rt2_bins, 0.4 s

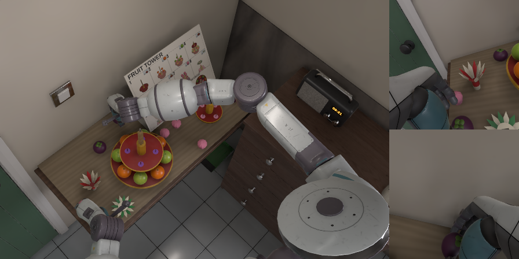R 935 0 80, 0 2 -100, 94 -35 -1, 47, tips 21 24 153, 30 91 155, 5 91 155. L 658 325 97, 5 -18 -98, -96 -27 0, 50, tips 22 -23 153, 30 -93 155, 6 -93 154. Base. Camera 193 463 1577, 28 -39 -88, -70 -71 9

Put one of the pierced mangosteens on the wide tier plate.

0 93 153 201 128 127 210 187 128 128 128 128 128 128 128 128 128 128 128 128 128 128 128 147 128 128 128 128 128 128 128 128 128 128 128 128
